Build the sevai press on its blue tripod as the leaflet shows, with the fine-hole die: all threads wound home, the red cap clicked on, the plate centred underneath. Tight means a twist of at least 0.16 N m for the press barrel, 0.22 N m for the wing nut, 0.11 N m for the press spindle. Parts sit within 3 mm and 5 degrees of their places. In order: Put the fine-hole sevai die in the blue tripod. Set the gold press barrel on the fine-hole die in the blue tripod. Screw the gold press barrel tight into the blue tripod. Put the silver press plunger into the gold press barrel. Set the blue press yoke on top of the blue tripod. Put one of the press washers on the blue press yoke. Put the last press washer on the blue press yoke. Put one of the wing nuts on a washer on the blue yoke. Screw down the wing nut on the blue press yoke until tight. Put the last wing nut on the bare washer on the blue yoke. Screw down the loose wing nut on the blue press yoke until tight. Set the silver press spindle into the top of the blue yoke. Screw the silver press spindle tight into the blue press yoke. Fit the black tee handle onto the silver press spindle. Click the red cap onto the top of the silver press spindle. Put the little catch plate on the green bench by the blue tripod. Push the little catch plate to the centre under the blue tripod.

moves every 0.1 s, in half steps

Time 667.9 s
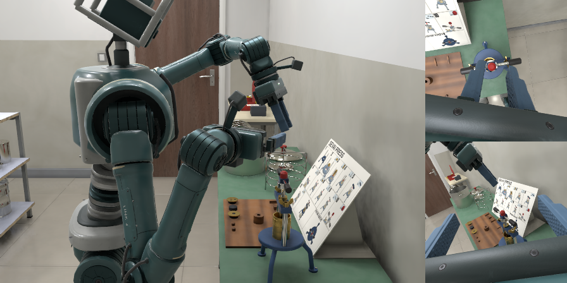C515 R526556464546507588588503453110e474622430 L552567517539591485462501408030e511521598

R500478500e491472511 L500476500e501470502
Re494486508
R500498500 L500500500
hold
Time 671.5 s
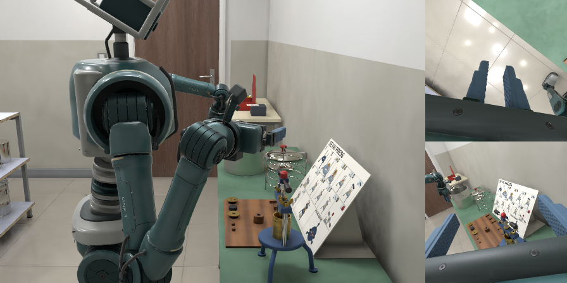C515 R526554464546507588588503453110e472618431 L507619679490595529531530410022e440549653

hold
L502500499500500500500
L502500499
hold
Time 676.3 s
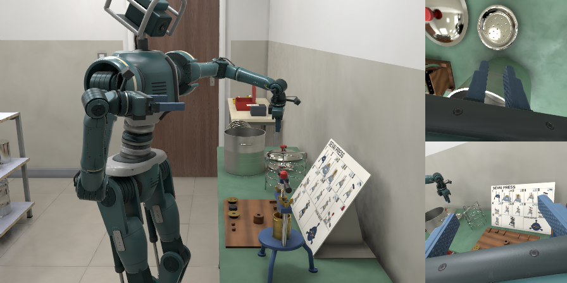C515 R478554543587507548548503412110e415618545 L580619732507595529477530408022e511549748

hold
hold
hold
hold
L502522499
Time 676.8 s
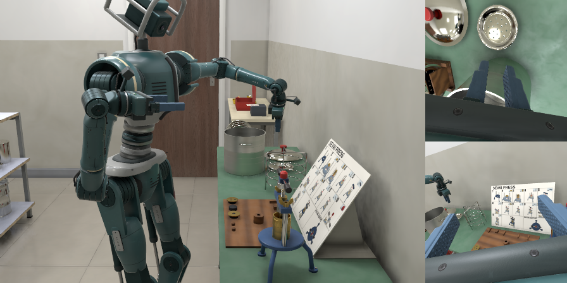C515 R478554543587507548548503412110e415618545 L580619732507595529477530408022e511549748

L503548497
L505576496
L506594495
L506608495502502499500
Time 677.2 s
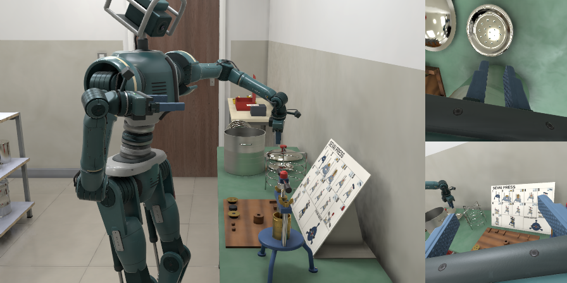C515 R478554543587507548548503412110e415618545 L581636731507595530477530408022e515551745

L505610496
L504602499
L503586500
L503564503
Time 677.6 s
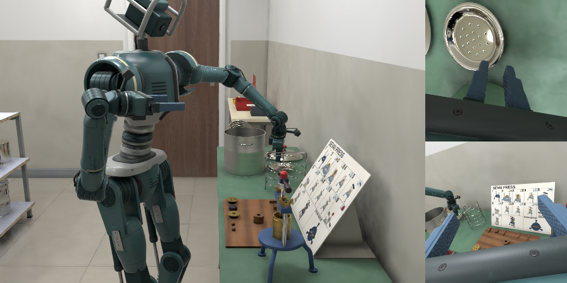C515 R478554543587507548548503412110e415618545 L582657731507595530476531408022e523557738

L503542503e516510481
L501520502
hold
hold
hold
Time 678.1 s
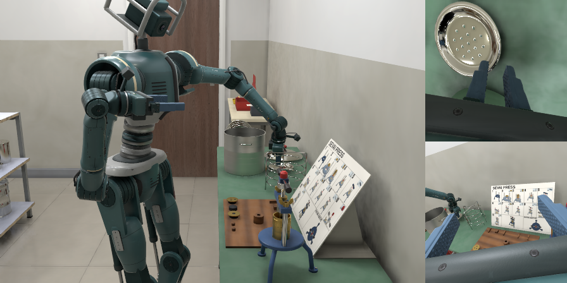C515 R478554543587507548548503412110e415618545 L582661731508595530476531408022e526559735

L500502500
L501506502
L504510502
L506510500
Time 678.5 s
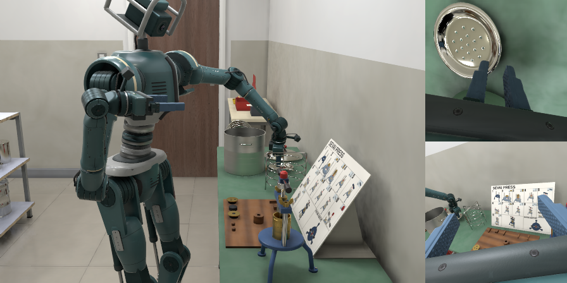C515 R478554543587507548548503412110e415618545 L583662732508595530476531408022e526559735

L506510500
L504510502
L504510502
L504510502500502500500
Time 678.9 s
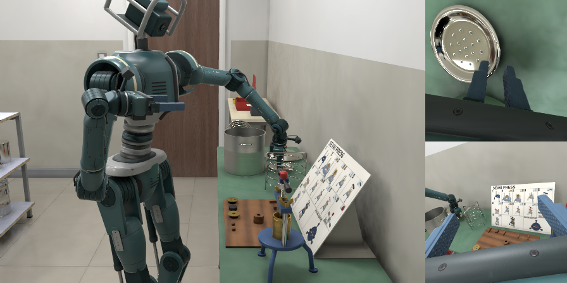C515 R478554543587507548548503412110e415618545 L584664732508595530476531408022e527560733

L504510502
L503510503
L501510502
L503510503
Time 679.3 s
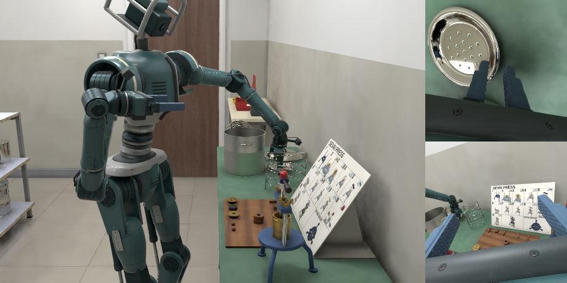C515 R478554543587507548548503412110e415618545 L584666732508595530475531408022e528562732

L501508502
L501508502
L500508503
L501510504
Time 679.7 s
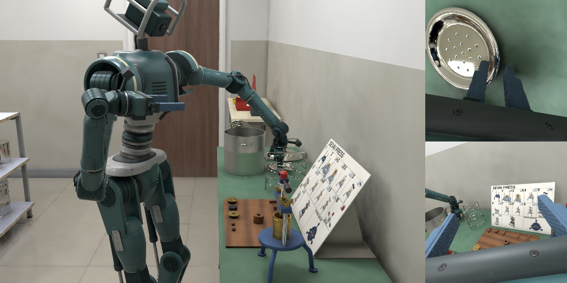C515 R478554543587507548548503412110e415618545 L584668733508595530475531408022e528563731

L503508503
L501508502
L500508503
L500508503
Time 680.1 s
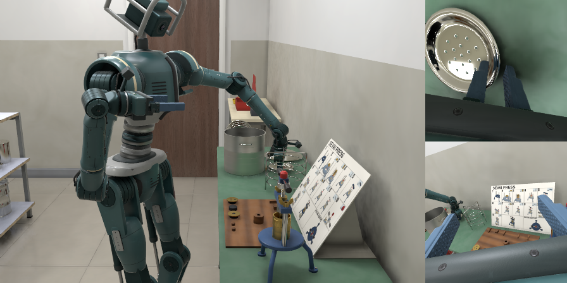C515 R478554543587507548548503412110e415618545 L585670733508595530475531408022e529564730

L501508502
L500500500
hold
hold
